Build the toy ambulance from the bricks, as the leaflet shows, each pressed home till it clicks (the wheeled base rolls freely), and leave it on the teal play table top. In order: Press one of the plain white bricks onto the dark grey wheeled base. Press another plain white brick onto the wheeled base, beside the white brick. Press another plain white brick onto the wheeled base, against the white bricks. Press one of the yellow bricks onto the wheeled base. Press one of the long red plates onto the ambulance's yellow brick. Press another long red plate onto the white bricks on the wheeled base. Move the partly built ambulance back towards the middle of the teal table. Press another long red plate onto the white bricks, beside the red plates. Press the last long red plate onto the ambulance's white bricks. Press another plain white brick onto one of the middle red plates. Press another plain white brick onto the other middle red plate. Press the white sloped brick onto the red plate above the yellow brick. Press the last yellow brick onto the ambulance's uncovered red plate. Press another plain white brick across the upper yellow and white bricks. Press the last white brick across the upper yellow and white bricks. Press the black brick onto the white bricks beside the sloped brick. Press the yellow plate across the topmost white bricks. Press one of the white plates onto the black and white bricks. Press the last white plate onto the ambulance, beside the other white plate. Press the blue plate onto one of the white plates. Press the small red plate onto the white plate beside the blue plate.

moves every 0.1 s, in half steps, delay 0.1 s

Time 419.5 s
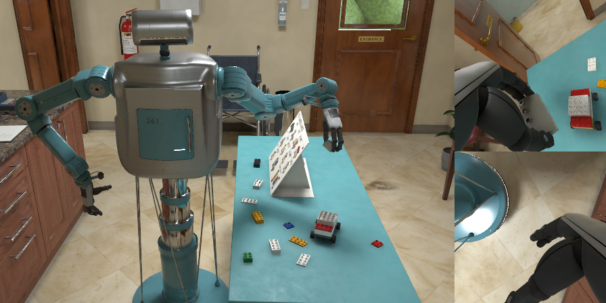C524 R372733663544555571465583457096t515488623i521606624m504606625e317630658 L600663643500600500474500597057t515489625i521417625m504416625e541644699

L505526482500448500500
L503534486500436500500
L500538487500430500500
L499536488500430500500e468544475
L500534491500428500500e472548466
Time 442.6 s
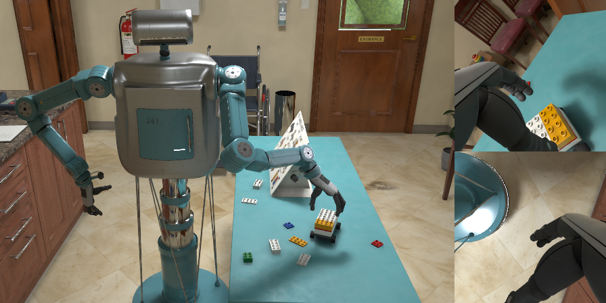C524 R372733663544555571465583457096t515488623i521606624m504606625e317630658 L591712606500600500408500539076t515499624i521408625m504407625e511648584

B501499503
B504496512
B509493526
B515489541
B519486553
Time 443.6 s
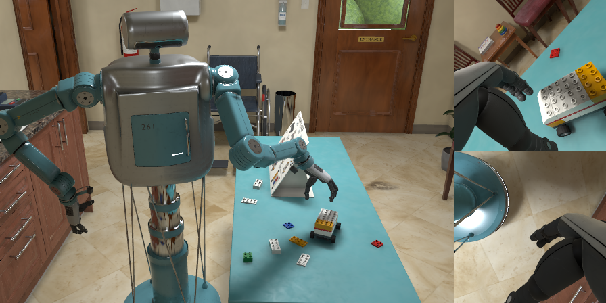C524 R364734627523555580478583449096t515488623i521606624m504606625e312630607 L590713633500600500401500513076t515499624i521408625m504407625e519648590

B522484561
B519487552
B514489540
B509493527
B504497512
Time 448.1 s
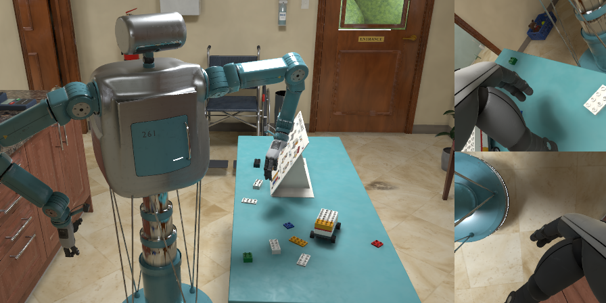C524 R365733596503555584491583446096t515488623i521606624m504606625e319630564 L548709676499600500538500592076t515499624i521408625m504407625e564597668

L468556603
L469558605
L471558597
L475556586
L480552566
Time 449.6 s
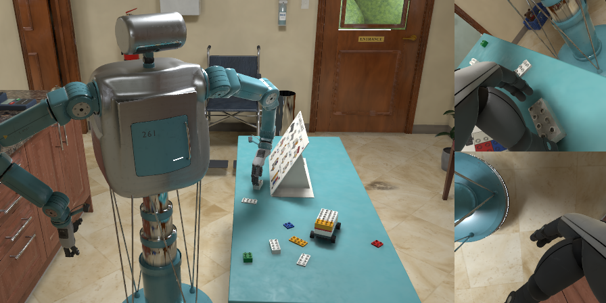C524 R365733596503555583491583446096t515488623i521606624m504606625e319630564 L536736714500600500533500595076t515499624i521408625m504407625e540629699

L500526500t500496500i500504500m500504500
L500520500t500495500i500505500m500505500
L500510500t500495500i500505500m500505500
L500504500i500505500m500505500
Lt500495500i500505500m500505500
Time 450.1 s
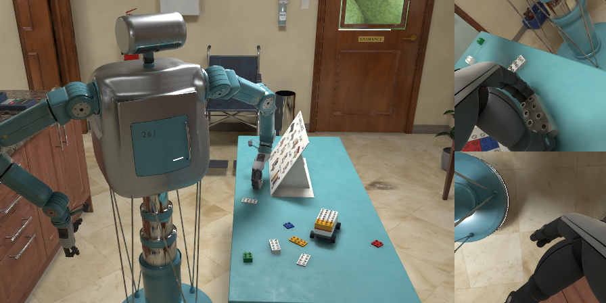C524 R365733596503555583491583446096t515488623i521606624m504606625e319630564 L537740714500600500533500594062t515491624i521415625m504414625e537633699

Lt500501500i501500500m500505500
Lt501488500i500507500m500503500
L502488501t502472496i500517498m500507499
L502460501500502500500t503459491i499525496m500511498
L501426498500510500500t503461491m500512498
L503398495500524500500t503461490i499527495m501514497
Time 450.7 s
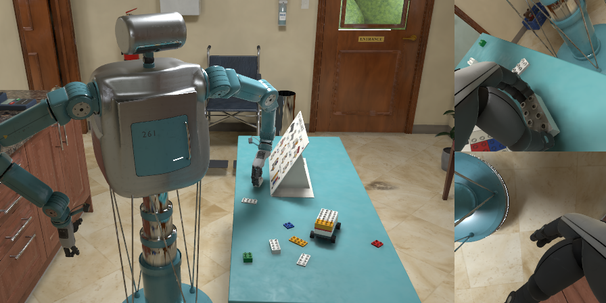C524 R365733596503555583491583445096t515488623i521606624m504606625e319630564 L537734714500600501534499594057t515489624i521417625m504416625e540629699

L505382491499536502500
L508376484499546502500
L512376477497552501500
L515378470497558501500
L522380462499562502500
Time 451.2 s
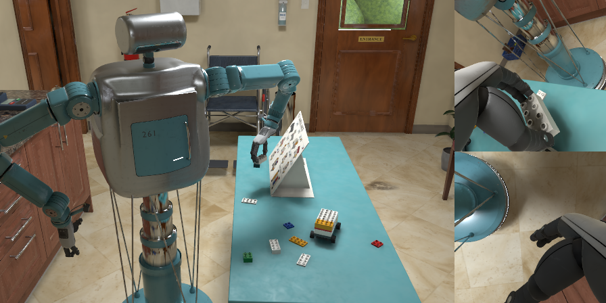C524 R365733596503555584491583446096t515488623i521606624m504606625e319630564 L539703710501600500567499575057t515488625i521417625m504416625e559606681

L526384453499564502500
L531390444499568502500
L536398433499572502500
L541408422499574502500
L547422416499574502500
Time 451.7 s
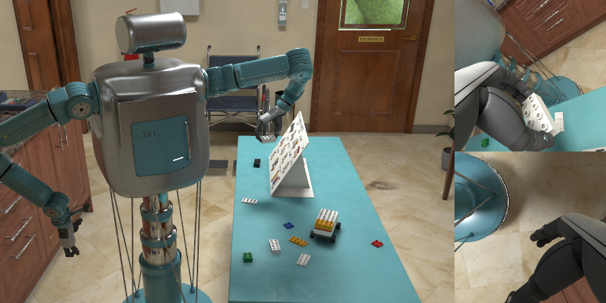C524 R365733596503555583491583446096t515488623i521606624m504606625e319630564 L546674695501600500598499522057t515488625i521417625m504416625e565587644

L550438409499572502500
L554460402499572502500
L555482396499574502500
L557506396500574500500
L556526398500572500500
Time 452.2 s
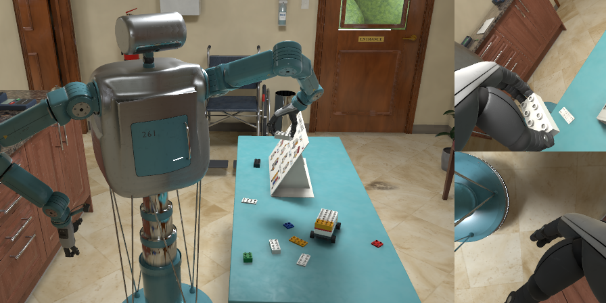C524 R365733596503555584491583446096t515488623i521606624m504606625e319630564 L560663669500600500590500456057t515488625i521417625m504416625e550575609

L555544400498572499500
L552554401498572499500
L551560403498572499500
L551562403500570500500
L553562404500568500500
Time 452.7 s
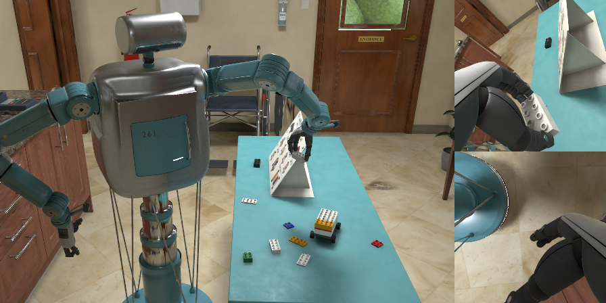C524 R365733596503555583491583445096t515488623i521606624m504606625e319630564 L575677640499600500537501407057t515488625i521417625m504416625e535584588

L551564403498564499500
L550568406498562499500
L546578413498558499500
L539592428498554499500
L532598446499546497500
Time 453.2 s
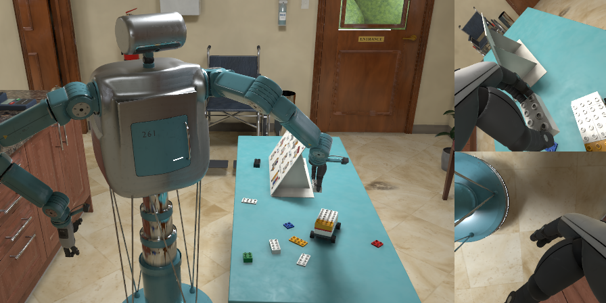C524 R365733596503555583491583446096t515488623i521606624m504606625e319630564 L586695618499600500486500401057t515488625i521417625m504416625e530596582

L522596466499538497500
L511586483498528499500
L504568496498516499500
L504546500
L502522501499502497500
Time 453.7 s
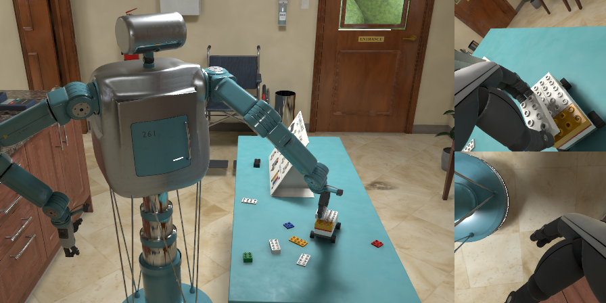C524 R365733596503555583491583445096t515488623i521606624m504606625e319630564 L590717611499600500461500408057t515488625i521417625m504416625e529616583

hold
hold
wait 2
L500502500
L501506498500502500500
hold
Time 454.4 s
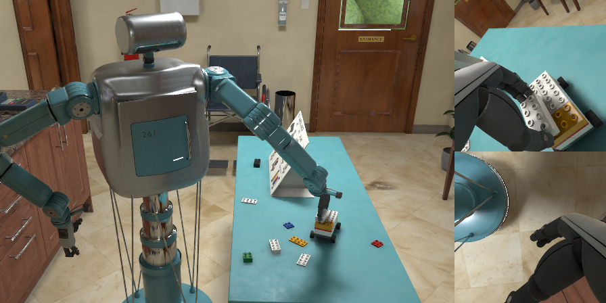C524 R365733596503555583491583446096t515488623i521606624m504606625e319630564 L590719611500600500460500408057t515488625i521417625m504416625e529618583

hold
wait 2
L499500502
L499502502
L500504500
L500510500
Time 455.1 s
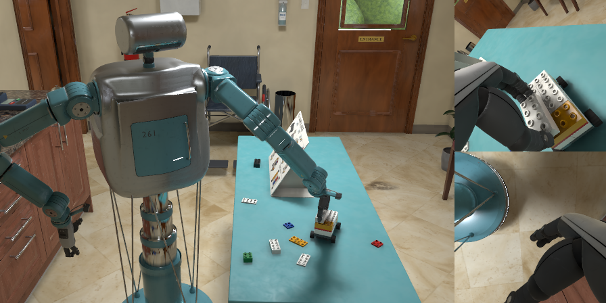C524 R365733596503555583491583446096t515488623i521606624m504606625e319630564 L590720611500600500459500409057t515488625i521417625m504416625e529619584

L498514499
L497520501
L497528501
L496536500
L494542499
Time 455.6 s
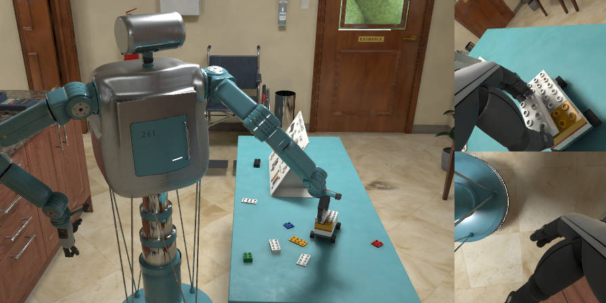C524 R364734596503555583491583445096t515488623i521606624m504606625e319630564 L590720611501600500459500409057t515489624i521417625m504417624e529621584

L494542499
hold
hold
L496520500
L498508499
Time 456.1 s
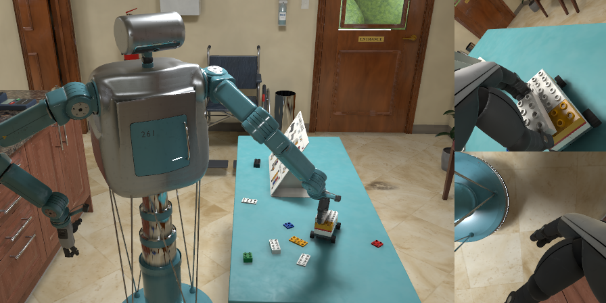C524 R364734596503555583491583445096t515488623i521606624m504606625e319630564 L590722611502600501459501409057t515489624i520418625m504417624e529622584

L498502499
L498496499
L500488500
L500478500
L500482500
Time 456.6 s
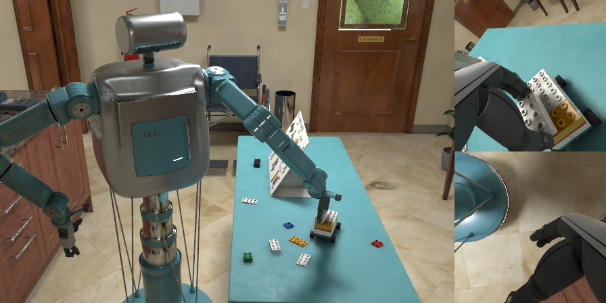C524 R365733596503555583491583445096t515488623i521606624m504606625e319630564 L590720611500600500459500409057t515489624i520418625m505417625e529620584

hold
hold
hold
L500506500
L499510497
L499512497
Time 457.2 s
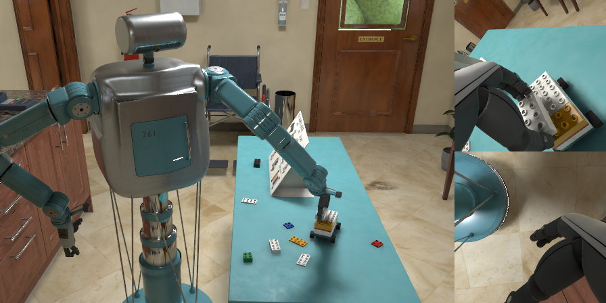C524 R365733596503555583491583446096t515488623i521606624m504606625e319630564 L590718611500600500459500409057t515489624i520418625m505417625e529618583

L500512500
L500510500
L500508500
L500510500
L499514502
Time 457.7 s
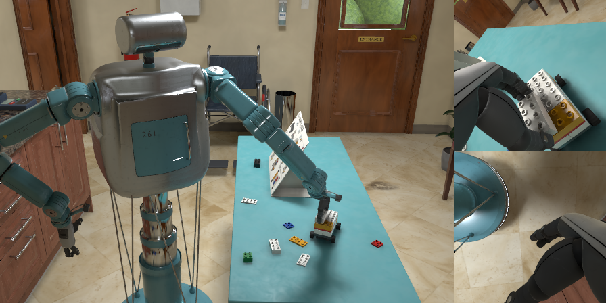C524 R365733596503555583491583445096t515488623i521606624m504606625e319630564 L590721611500600500459500409057t515489624i520418625m505417625e529620584

L498520499
L496528498
L495536497
L494542499
L504504500500500500500
